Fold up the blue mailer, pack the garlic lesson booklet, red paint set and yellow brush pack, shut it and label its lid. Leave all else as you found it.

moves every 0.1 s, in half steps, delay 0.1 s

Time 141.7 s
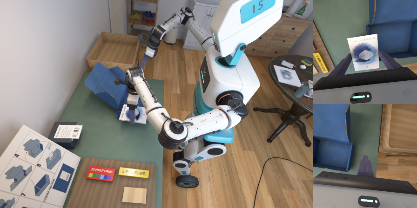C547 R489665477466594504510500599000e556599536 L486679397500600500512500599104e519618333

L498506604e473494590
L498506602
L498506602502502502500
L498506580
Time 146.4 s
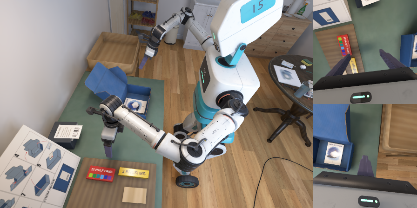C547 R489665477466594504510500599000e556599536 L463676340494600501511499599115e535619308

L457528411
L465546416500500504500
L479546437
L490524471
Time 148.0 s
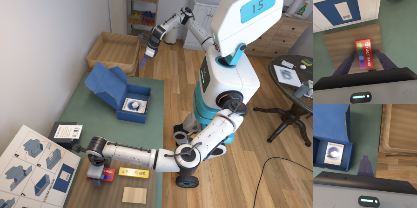C547 R489665477466594504510500599000e556599536 L454702319491600501511500599088e534629308

hold
hold
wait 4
L500498498500500500466
hold
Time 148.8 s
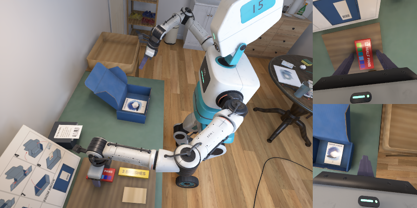C547 R489665477466594504510500599000e556599536 L454702319491600501511500599088e534629308

L500500500
hold
hold
hold
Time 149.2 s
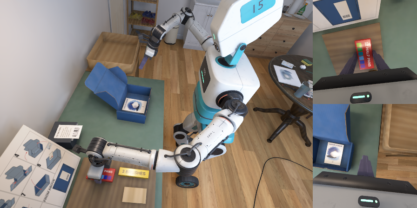C547 R489665477466594504510500599000e556599536 L454702319491600501511500599059e534629308

L500476500
L500432500500500500492
L505400508
L514396523
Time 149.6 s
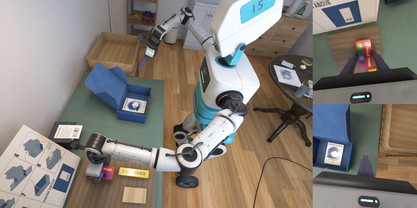C547 R489665477466594504510500599000e556599536 L455690320491600501511500599059e535625307

L524420546
L538454573500502498500e511474491
L547478589e509488491
L549492594e508498493
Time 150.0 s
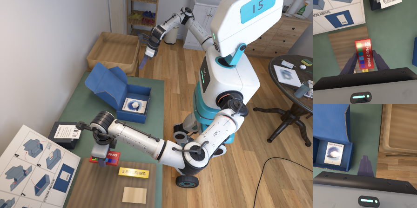C547 R489665477466594504510500599000e556599536 L462678334491600500511501599059e537620305

L550500598e498498502
L552502598e496498504
L552500598502502498500e489500511
L550500598e483496517
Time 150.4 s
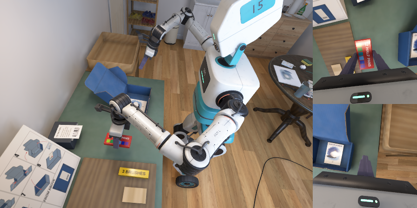C547 R489665477466594504510500599000e556599536 L474678355491600501512500599059e537620306

L550502598
L548500599500502500500
L542500601
L530500604
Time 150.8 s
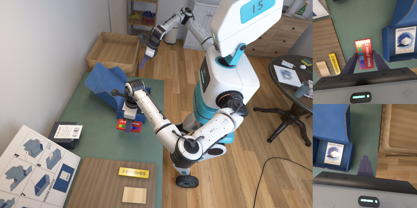C547 R490665477466594504510500599000e556599536 L484678376491600500513501599059e530619313

L518500607e457492564
L510500608e456490576
L504500608502502500500e458492583
L500502608e463494589
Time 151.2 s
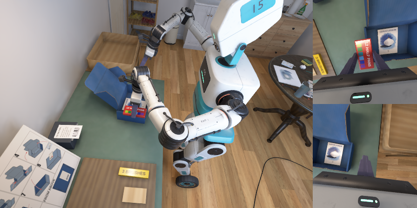C547 R489665477466594504510500599000e556599536 L487678400492600501513501599059e521617330

L500500608e469492593
L500500608
L500500608
L500500608
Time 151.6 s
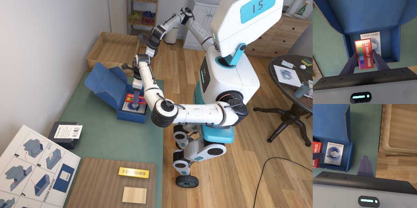C547 R489665477466594504510500599000e556599536 L487678424492600501513501599059e515616352

L500500584
L499500540
L498500506
hold
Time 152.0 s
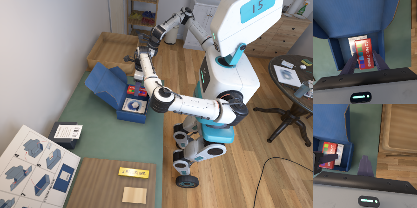C547 R489665477466594504510500599000e556599536 L487678435491600501514500599059e515617362

hold
L494538500500500498500
L490578501e496536504
L494594500e498540500
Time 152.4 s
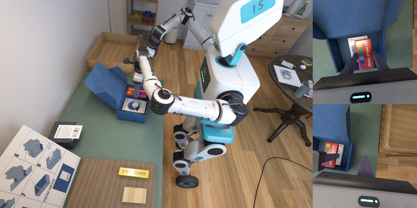C547 R489665477466594504510500599000e556599536 L486687435492600501513500599059e514621363

L498586500
L500562500
L500532500
L502514500
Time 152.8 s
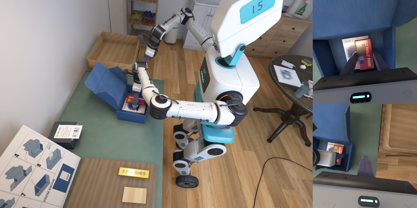C547 R489665477466594504510500599000e556599536 L486701435492600501514500599059e514628363

hold
hold
L500500500500500498511
hold
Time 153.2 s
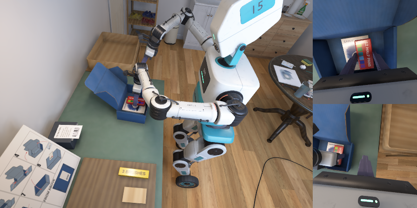C547 R489665477466594504510500599000e556599536 L486701435492600501514500599059e514628363

L500500500
hold
L500492500
L500456500
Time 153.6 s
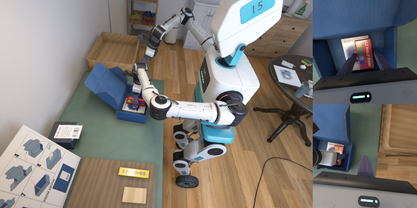C547 R489665477466594504510500599000e556599536 L486701435493600501514500599070e514628363

L500416496
L501402484
L502410468e504452470
L499438438e506462443
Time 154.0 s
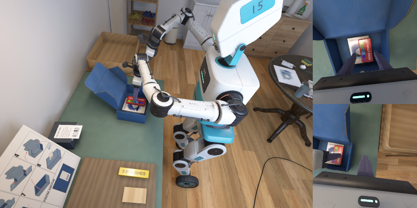C547 R489665477466594504510500599000e556599536 L486682431492600502514500599070e514619359

L501466414
L502488400
L502498398
L502502398498498498500
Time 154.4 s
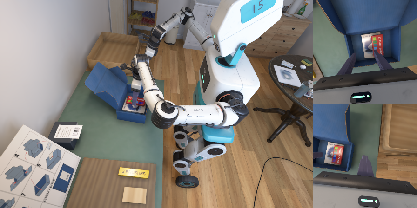C547 R489665477466594504510500599000e556599536 L486677411492600502514499599070e517617339

L502502398e532502415
L502502398498500496500e538500417
L502500398e542502421
L504500397
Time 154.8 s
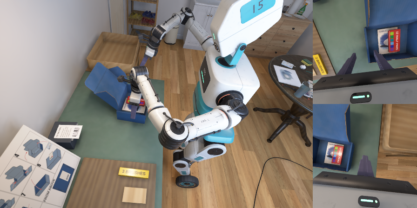C547 R489665477466594504510500599000e556599536 L486678388494600501513500599070e525618321

L506500397500498498500
L508498397500496496500
L508496399
L510496399498498496500
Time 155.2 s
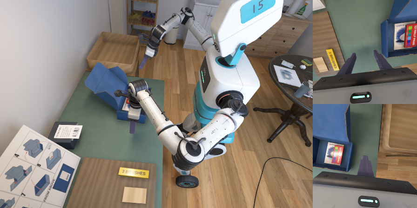C547 R489665477466594504510500599000e556599536 L488677366495600502512499599070e537620306

L510496397498498496500
L510496397498498496500e553502458
L510500397498498496500e551498464
L510508399500498496500
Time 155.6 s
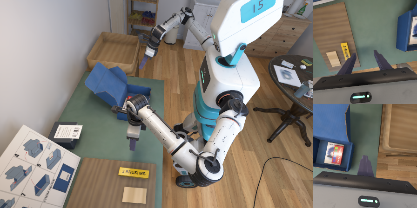C547 R490665477466594504510500599000e556599536 L490677343498600501510500599070e549620296

L508518401500498496500
L507536407498498498500
L506550421498498498500
L502536454
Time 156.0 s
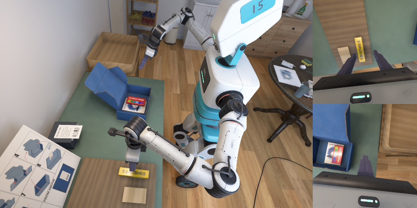C547 R489665477466594504510500599000e556599536 L492684323500600501509499600070e559624290

L501512484
hold
hold
L500528500500500500494
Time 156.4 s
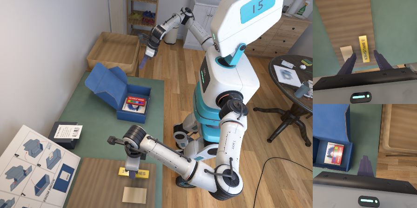C547 R489665477466594504510500599000e556599536 L492685321500600500509500600070e560624290

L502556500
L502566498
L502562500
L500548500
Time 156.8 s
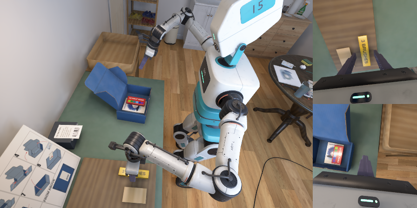C547 R489665477466594504510500599000e556599536 L492698321501600500509499600064e560627289

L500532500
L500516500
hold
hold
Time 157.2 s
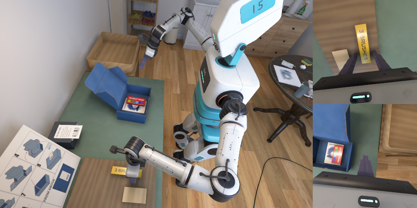C547 R489665477466594504510500599000e556599536 L492703321500600500509500600064e560628290

hold
L500476500
L500452500e500484496
L500442500
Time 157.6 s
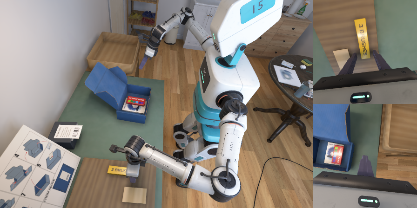C547 R489665477466594504510500599000e556599536 L492698321500600501509499600064e560627289

L500448500
L500468500
hold
hold
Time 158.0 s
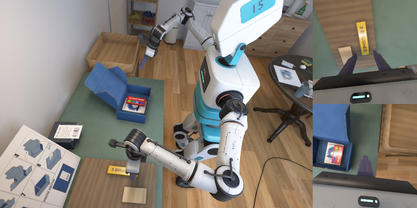C547 R490665477466594504510500599000e556599536 L492690321500600501509499600064e560625289

hold
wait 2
L500502500
hold
hold
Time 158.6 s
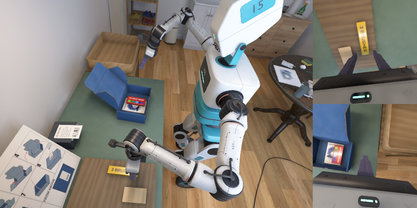C547 R489665477466594504510500599000e556599536 L492691321500600501509499600064e560625289

hold
L476504504
L452510506
L444516506
L448520506
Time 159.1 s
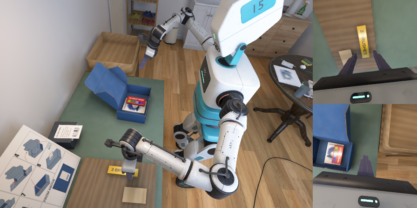C547 R489665477466594504510500599000e556599536 L485692322501600501509499600064e553625293

L466534505
L484546503
L494542500
L498530500
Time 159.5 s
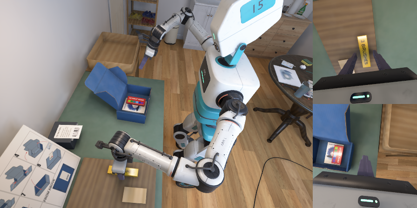C547 R489665477466594504510500599000e556599536 L479700323501600501509499600064e549628296

L500516500
hold
hold
hold
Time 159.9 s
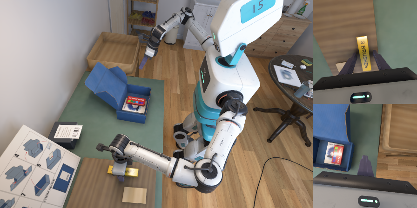C547 R489665477466594504510500599000e556599536 L479703323500600500509500600064e549629296

hold
hold
L500498500
hold
hold
hold
L500500500500500500466
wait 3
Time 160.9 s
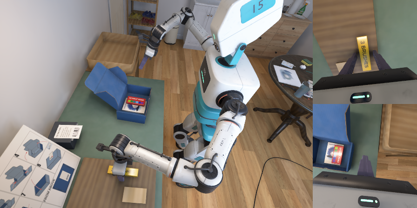C547 R489665477466594504510500599000e556599536 L479703323500600500509500600064e549629296

hold
hold
hold
hold
L500476500500500500493e500484498
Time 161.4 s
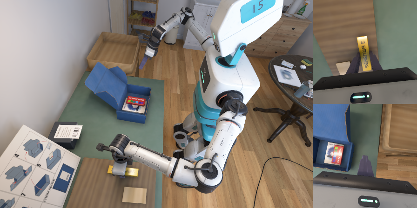C547 R489665477466594504510500599000e556599536 L479703323500600500509500600035e549629296

L500434500500500500504
L501404508
L504400522
L506420546498502500500
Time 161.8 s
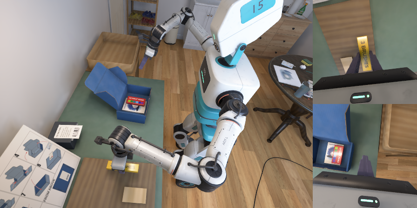C547 R490665477466594504510500599000e556599536 L479685325500600501509499600034e549623296

L510450575
L511474595500502498500
L512492603e464486529
L512500605502502500500e460490533
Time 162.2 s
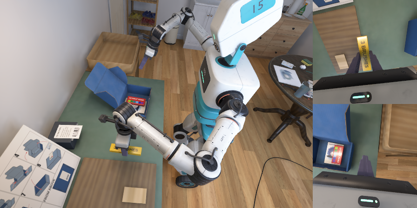C547 R489665477466594504510500599000e556599536 L482678344500600499510501599034e542620301

L514500605e461496535
L514500603502502500500e457496541
L512500603e456492548
L510500606502502500500
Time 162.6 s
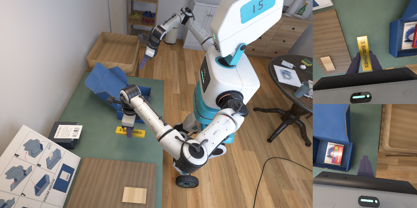C547 R489665477466594504510500599000e556599536 L485678367500600500511500599034e533619310

L508502606
L504502606500502500500
L500502604500502500500
R500500500 L496502605502502500500
